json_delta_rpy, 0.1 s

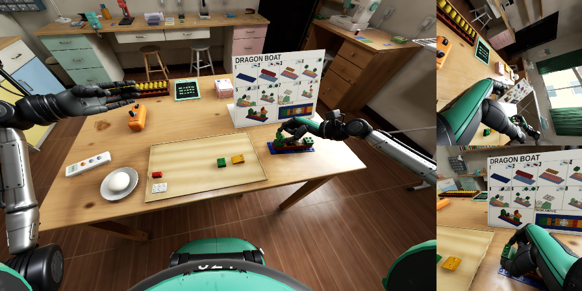R 510 -265 77, -3 64 -77, 100 6 1, 15, tips 16 26 124, 15 67 125, 6 46 62, -10 43 55, -22 42 50. L 497 239 299, 0 -99 13, -93 5 37, 96, tips 15 12 123, 21 -106 124, 4 -106 125, -13 -107 122, -28 -104 102. Base. Head -2 44. Camera 142 -3 511, 61 -2 -79, -3 -100 0

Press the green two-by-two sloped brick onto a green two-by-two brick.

{"right": {"position": {"x": 0.0, "y": -0.5, "z": -1.8}, "grip": 0.00}}
